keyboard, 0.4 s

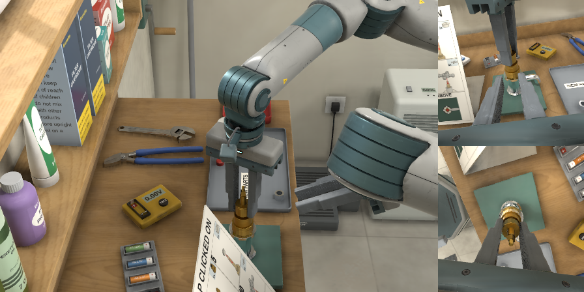R 38 787 800, 0 100 0, -88 0 47, 29. L 149 765 794, -91 42 4, 4 0 100, 26. Base. Camera 1775, -1 62 78, 100 1 0

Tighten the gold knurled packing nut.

R> x29
